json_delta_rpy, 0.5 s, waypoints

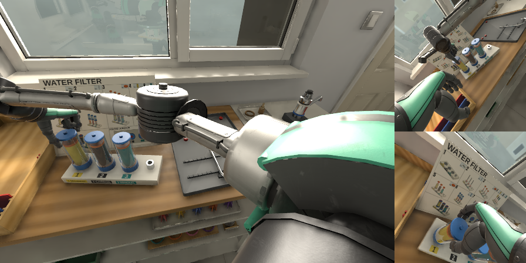R 651 -67 173, 0 0 -100, 66 -75 0, 61, tips 14 9 124, 24 84 125, 6 85 125, -9 41 58, -22 41 52. L 496 154 261, -1 0 -100, -58 81 0, 50, tips 15 -14 124, 21 -79 125, 4 -79 125, -12 -80 122, -27 -82 109. Base. Head -45 37. Camera 94 -62 541, 52 -57 -64, -71 -70 5

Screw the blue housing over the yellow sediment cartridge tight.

{"right": {"position": {"x": -0.2, "y": 0.1, "z": 0.0}, "rotation": {"roll": 0.2, "pitch": 0.2, "yaw": 54.3}, "thumb": {"thumb_x": 0.2, "thumb_y": -0.7, "thumb_z": 0.0}, "index": {"index_x": 0.0, "index_y": -0.3, "index_z": 0.0}, "middle": {"middle_x": 0.0, "middle_y": 0.6, "middle_z": 0.0}, "ring": {"ring_x": -1.0, "ring_y": -0.8, "ring_z": 6.4}, "little": {"little_x": 0.4, "little_y": -1.1, "little_z": 5.0}}, "left": {"position": {"x": -0.1, "y": 0.3, "z": -0.1}, "thumb": {"thumb_x": 0.1, "thumb_y": 0.2, "thumb_z": 0.0}, "index": {"index_x": 0.0, "index_y": 0.1, "index_z": 0.0}, "middle": {"middle_x": 0.0, "middle_y": -0.6, "middle_z": -0.3}, "little": {"little_x": -0.3, "little_y": -0.6, "little_z": -0.2}}, "base": {"forward": 0.0, "left": -0.1, "turn_left": 0.0}}
